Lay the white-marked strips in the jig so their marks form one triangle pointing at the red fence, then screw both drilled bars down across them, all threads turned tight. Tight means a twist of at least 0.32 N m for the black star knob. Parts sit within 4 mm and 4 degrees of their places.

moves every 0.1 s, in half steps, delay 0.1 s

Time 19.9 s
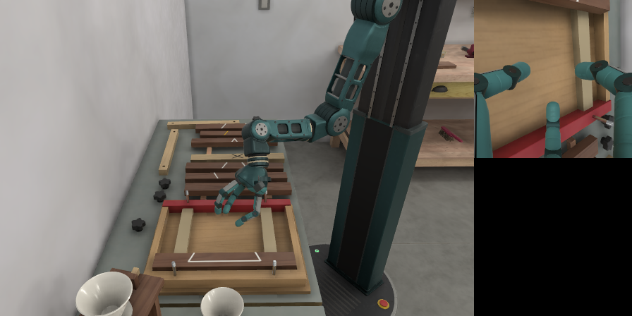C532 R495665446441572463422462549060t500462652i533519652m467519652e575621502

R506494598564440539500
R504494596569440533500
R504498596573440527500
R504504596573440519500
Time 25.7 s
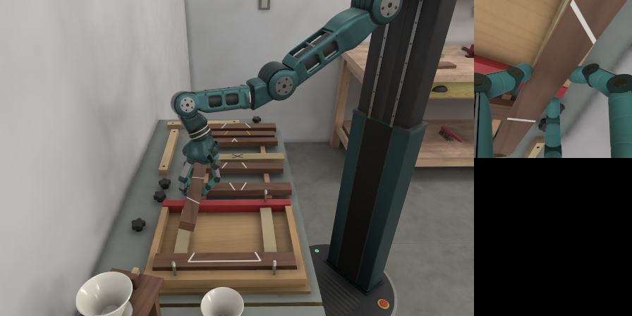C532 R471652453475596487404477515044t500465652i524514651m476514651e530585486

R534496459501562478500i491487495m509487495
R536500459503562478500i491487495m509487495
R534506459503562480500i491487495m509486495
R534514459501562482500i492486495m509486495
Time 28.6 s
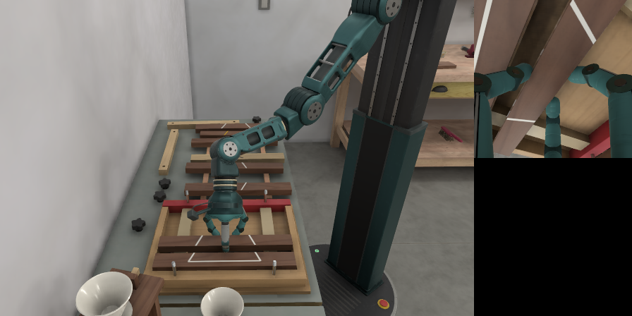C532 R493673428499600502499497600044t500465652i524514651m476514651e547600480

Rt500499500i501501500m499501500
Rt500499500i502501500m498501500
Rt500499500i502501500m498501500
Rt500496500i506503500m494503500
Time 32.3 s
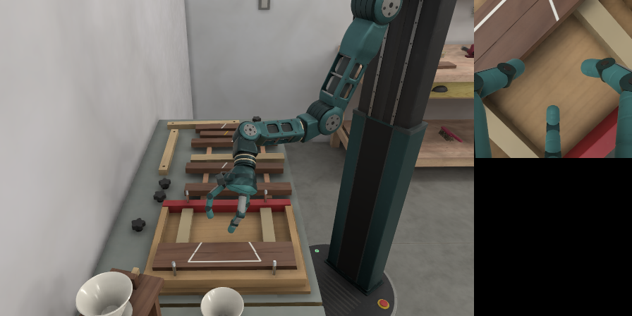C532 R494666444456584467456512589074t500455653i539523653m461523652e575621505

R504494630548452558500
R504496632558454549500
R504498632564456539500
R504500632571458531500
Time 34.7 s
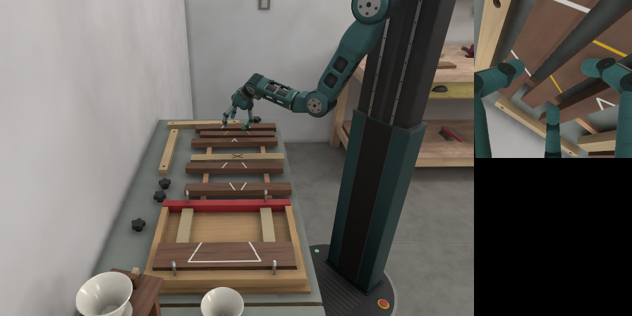C532 R498668597468594513515519403074t500455653i539523653m461523652e572618532

hold
B501500499
B506500489
B516500472
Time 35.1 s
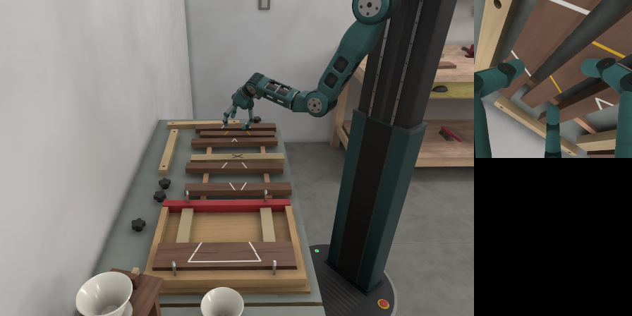C532 R498667597468594513515519403074t500455653i539523653m461523652e572618532

R498500500 B525499457
B527499453
R494502498 B521499463
B510500481
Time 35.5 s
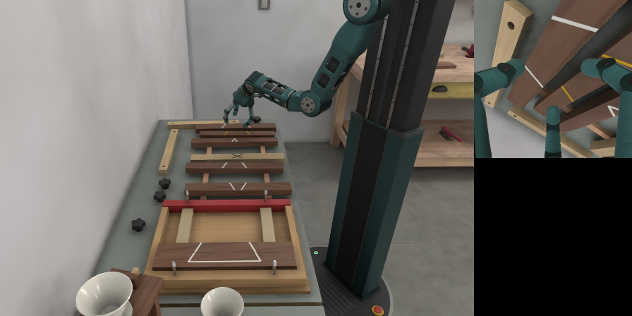C532 R499667604469594517504519402074t500455653i539523653m461523652e565618531

R506498503500500500500
hold
hold
hold
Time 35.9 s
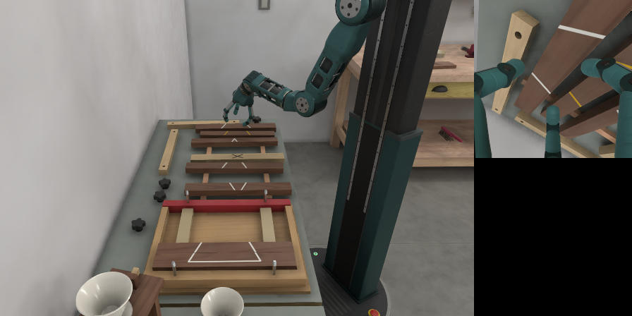C532 R500667607470594518501519402074t500455653i539523653m461523652e563618531

hold
hold
hold
hold
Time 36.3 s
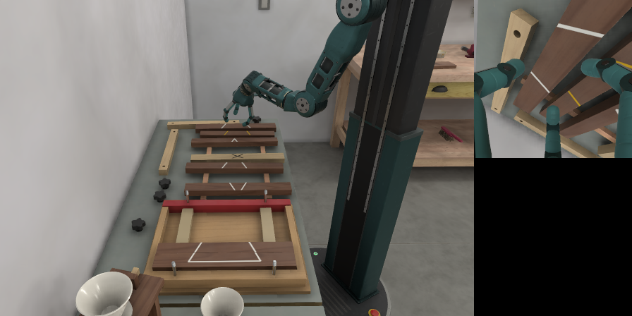C532 R499667606470594518501519402074t500455653i539523653m461523652e564618531

hold
R500504500491500491500
R496512500480500484500
R494518503474500478500
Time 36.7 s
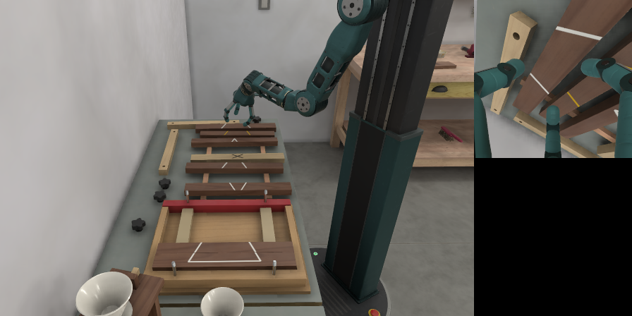C532 R500668606472595516502517401074t500455653i539523653m461523652e562617532

R497522506473500474500
R499530506476500478500
R500536502480500482500
R500534498489500489500
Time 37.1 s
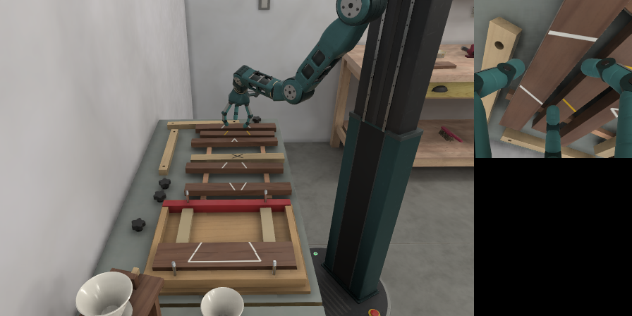C532 R499673606488599497503498400074t500455653i539523653m461523652e553610543

R500526498
R500516498
hold
hold
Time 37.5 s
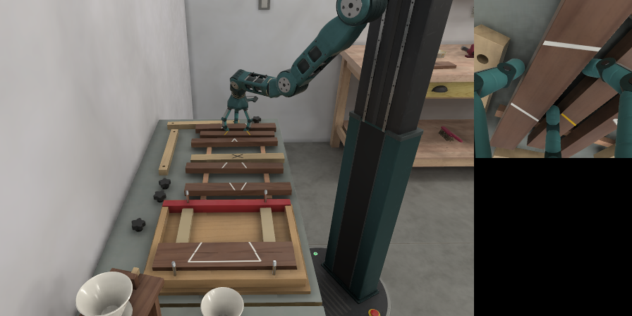C532 R500679606493599492503493400074t500455653i539523653m461523652e549606547

hold
Rt500506500i495497500m505497500
Rt500512500i490494500m510494500
Rt500512500i490494500m510494500
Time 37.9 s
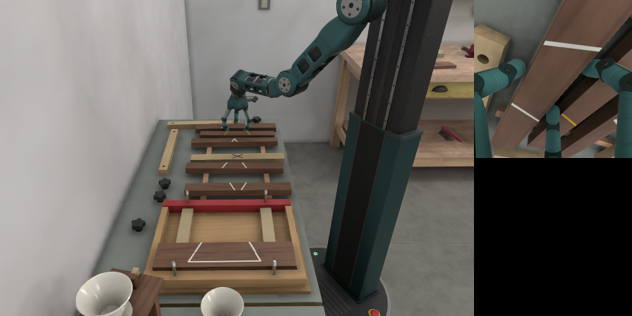C532 R500679606493599493503493400066t500459653i536521653m464521653e549606546

Rt500504499i496498499m504498499
Rt500509496i489494496m511493496
Rt500516494i482489493m519489493
Ri483490494m517490494
Rt500520495i483490494m518489494
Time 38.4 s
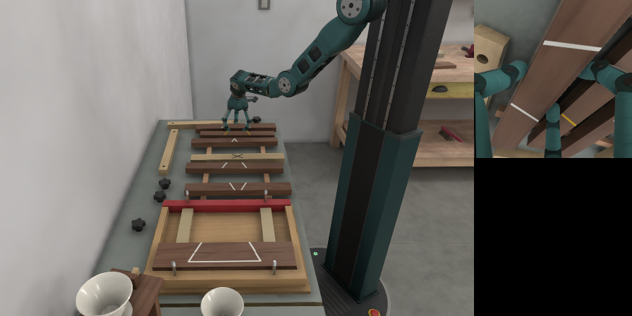C532 R500679606493599493503493400061t500459652i532518652m468519652e549606546

Rt500519495i484490495m517490495
Ri485490495m516490495
Ri485490495m516489495
Ri485490495m515489494
Ri486490495m515489494
Ri486489495m515489495
R500498502i486489495m515489495
Ri486489495m515488495
R500498500i486489495m514488495
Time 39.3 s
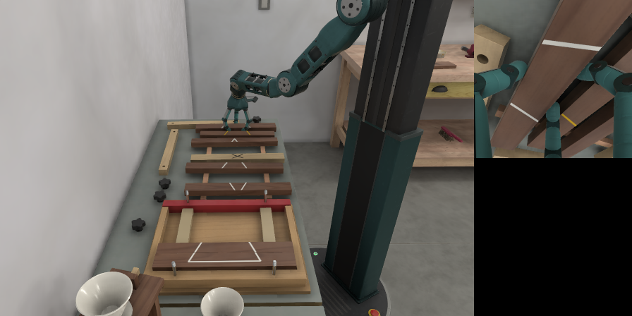C532 R500679606493599493503493400060t500459652i531518652m468518652e549606546

Ri486488495m514488494
R500494498i487488495m514487494
R500474496i487488495m514487494
R499454486i487488495m514487495
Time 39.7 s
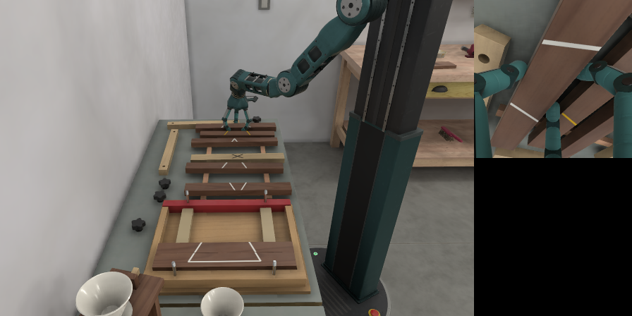C532 R500677606493599492503493400060t500459652i531518652m468518652e550607546

R493448452500498502500i487487495m513487495
R490454415500494502500i487487495m513486495
R488466391502494500500i488487495m513486495
R487478381502494500500i488487495m513486495
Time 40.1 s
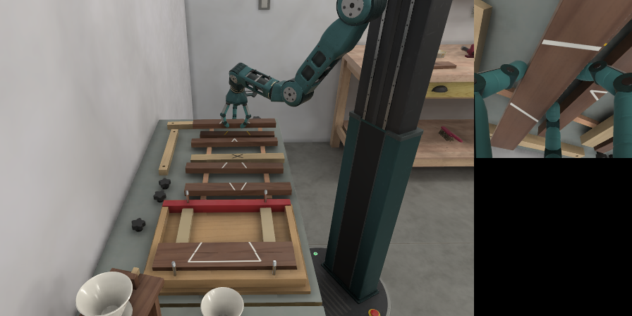C532 R498668594492599493505494400059t500459652i531518652m468518652e553612539

R484486379500494500500i488487495m513486495
R485488381500494500500i488487495m512486495
R485488381502494500500i489487495m512486495
R485488381500492500500i489487495m512485495
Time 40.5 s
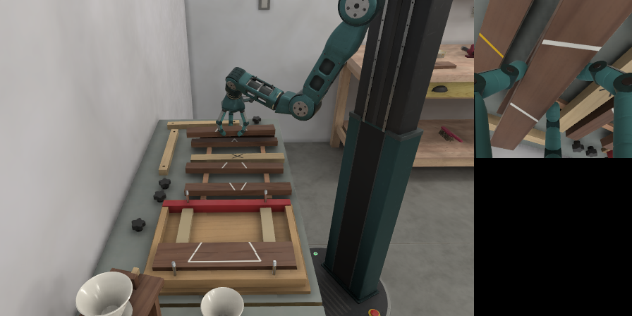C532 R495665568492600494510495401059t500459652i531518651m468518652e558618525

R485486381500492500500i489487495m512485495
R485486381500494500500i489486495m512485495
R485488381502494500500i489486496m511485495
R485488381502494500500i490486496m511485495
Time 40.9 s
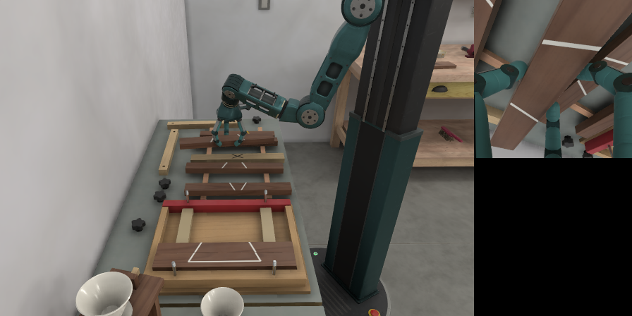C532 R491662542492600495514497401059t500459652i531518651m468518652e561620515

R485488381500494498500i490486496m511485495
R485488381500494498500i490486495m511485495
R485486381500494500500i490486495m511485495
R485486381500494500500i490486496m511485495
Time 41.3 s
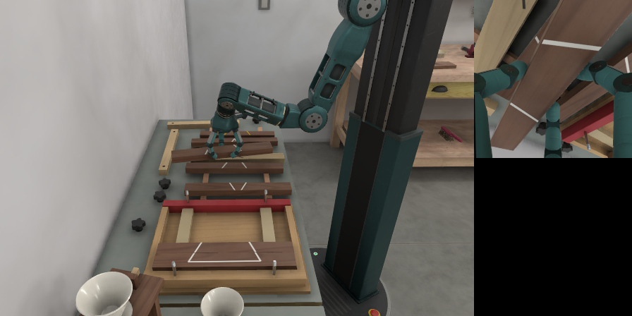C532 R488660517493600497519498402060t500459652i531518652m468518652e559620507

R487488381500492500500i491486496m510485495
R485488381500492498500i491486496m510485495
R485488381502494498500i491486496m510484495
R487490381502494498500i491486496m510484495
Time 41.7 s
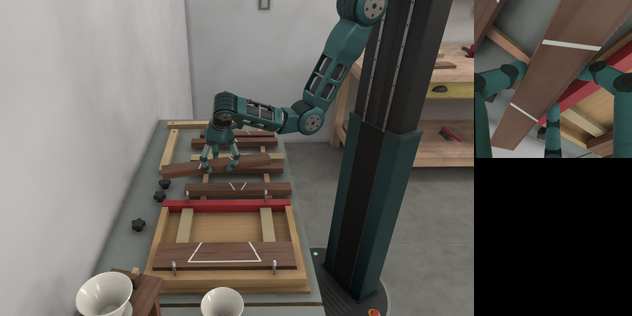C532 R485657491494600497524499403060t500459652i531518652m468518652e554617498

R489496381502494496500i491486496m510484495
R491502380499496494500i492485496m510484495
R497510382499502494500i492485496m510484495
R505518383499506492500i492485496m509485495
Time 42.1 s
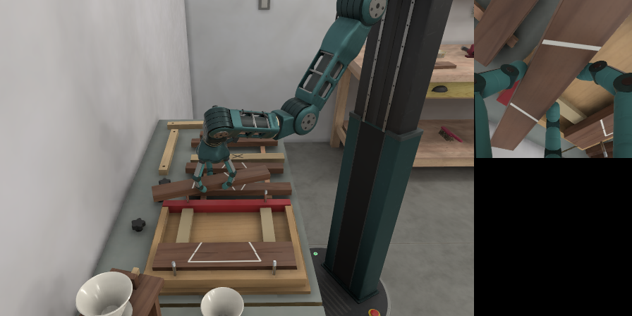C532 R483658462498600499526500403060t500459652i531518652m468518652e544608481

R520526390498516496500i492485496m509485495
R531532403494524503500i492485496m510484495
R535532426493522507500i492485496m510484496
R527524451493518507500i492485496m510485496
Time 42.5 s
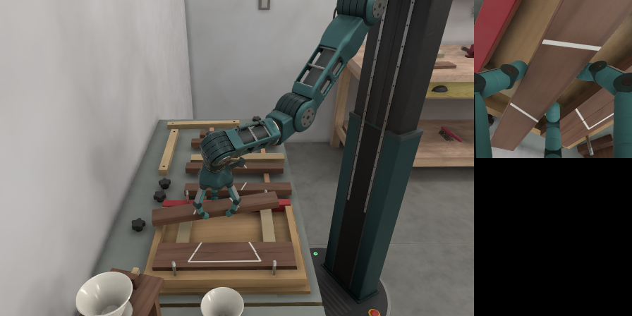C532 R488664443498600497514497401060t500459652i531518652m468518651e541601471

R516512476i492485496m510485496
R505502493498504500500i492485496m510484495
Ri492485496m510484495
Ri492485496m510484495
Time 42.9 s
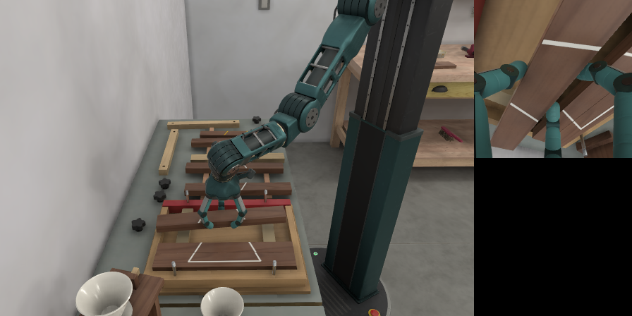C532 R491666438496600495508495400060t500459652i531518652m468518652e542600468

R500500500i492485496m510484496
R507506489498504502500i492485496m510484496
R514514479496508502500i492485496m510484495
R514524479496510502500i492485496m510484495
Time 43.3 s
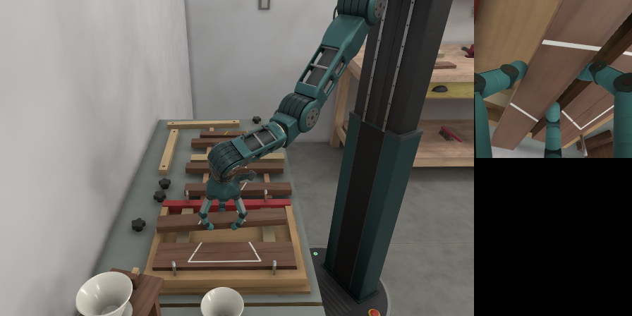C532 R492668436495600494505494400060t500459652i531518652m468518652e543600467

R510530483496508502500i492485496m510484495
R507528491i492485496m510484495
R504522498i492485496m510484495
R500510500i492485496m510484495
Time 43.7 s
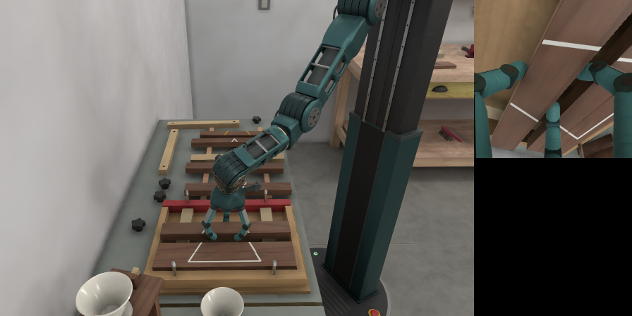C532 R493674433493599492501492400060t500459652i531518652m468518652e543599466

Ri492485496m510484495
R500500502i492485496m510485495
Ri492485496m510485495
Ri492485496m510485495
Ri492485496m510485495
R500500500i492485496m510485495
R500502500i492485496m510485495
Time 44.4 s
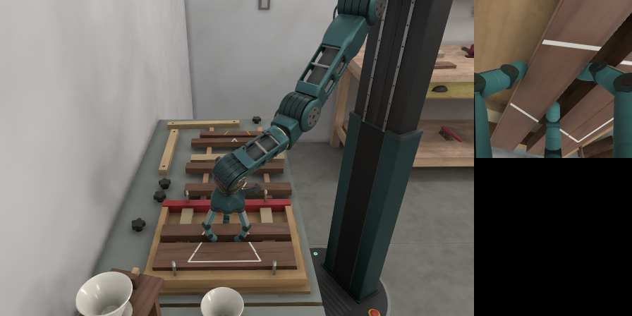C532 R493674433493599492501492400060t500459652i531518652m468518652e542598465

Ri492485496m510485496
Ri492485496m510485495
Ri492485496m510485495
Ri492485496m510484495
R500502500t500510498i495493498m506493498
Rt500500501i499500500m500500501
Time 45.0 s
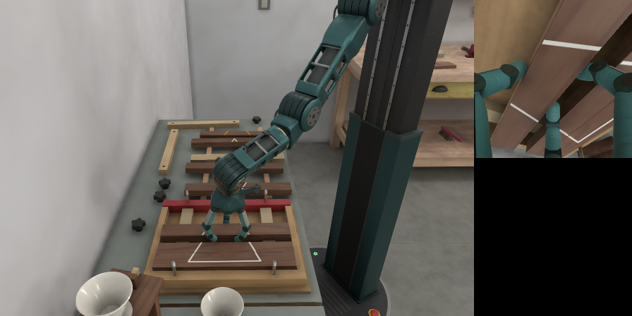C532 R493675433493599492501493400060t500459652i531518652m468518652e542598465

Rt500499500i501500500m499500500
Rt500499500i501501500m499501500
Rt500499500i502501500m498501500
Rt500498500i502501500m498501500
Rt500496499i507504500m494504500
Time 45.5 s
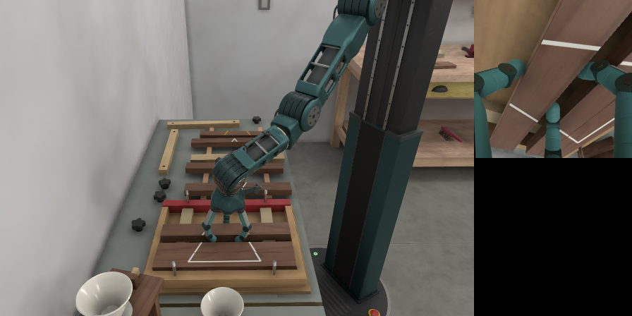C532 R493675433493599492501492400066t500455653i533519652m466520652e542598465

Ri507504500m493504500
Rt500499500i505503500m496503500
Rt500502500
hold
Rt500501500
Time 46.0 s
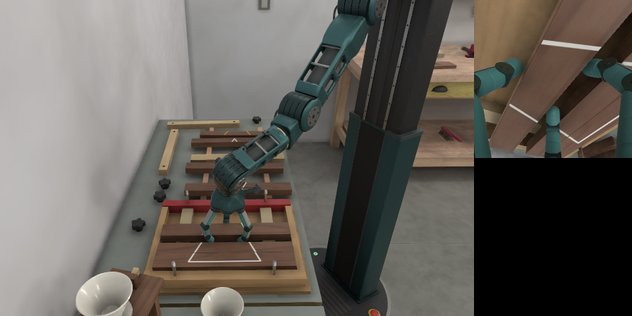C532 R493675433493599492501492400075t500454652i540523652m460523652e542598465

R498496502496500498500
R498490504487500495500
R499486506479500492500
R499484506477498490500
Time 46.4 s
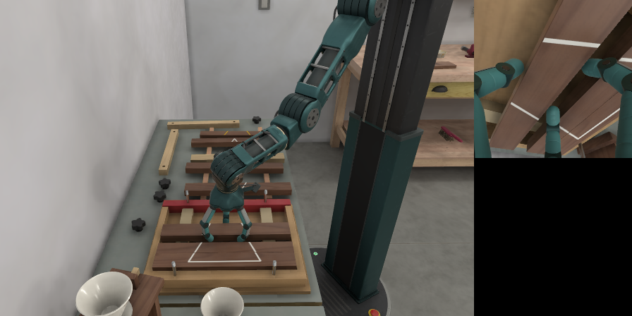C532 R493674433496599486501486401075t500454652i540523652m460523652e543600467

R498488500481498492500
R499496488
R500500476
R501500472
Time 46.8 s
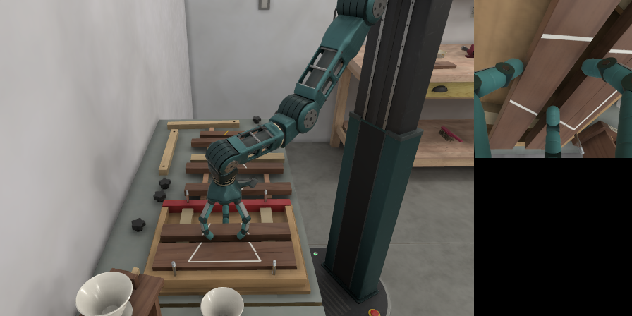C532 R493672432500597476501476403076t500453652i540523652m460523652e543603472

R502500474t500501500
R500500478
R501502486i500500501m499500501
R500500498t500502500
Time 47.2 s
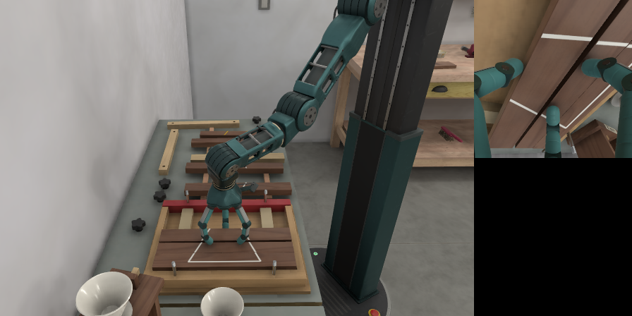C532 R493671427500597476501476403076t500453652i540523652m461523652e541599468

R500492504
R501478508
R501474506t500499500
R500486504t500499500
